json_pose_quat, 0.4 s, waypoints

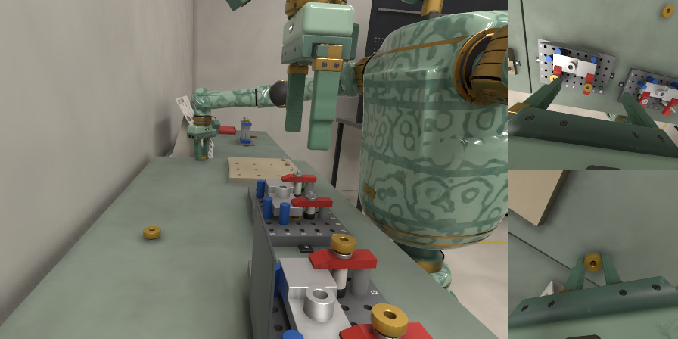R 588 -487 -2, -1 0 -100, 62 78 -1, 30. L 420 343 224, -1 -1 -100, 0 -100 1, 110. Base. Camera 514 703 269, -10 -96 -25, -99 9 6
{"right": {"position": [0.588, -0.487, -0.002], "rotation": [0.003, -0.330, -0.944, 0.003], "gripper": 0.030}, "left": {"position": [0.420, 0.343, 0.224], "rotation": [0.003, 1.000, -0.001, -0.003], "gripper": 0.110}, "base": [0.000, 0.000, 0.000]}

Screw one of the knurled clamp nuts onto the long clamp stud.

{"right": {"position": [0.577, -0.467, 0.034], "rotation": [0.002, -0.254, -0.967, 0.002], "gripper": 0.020}}
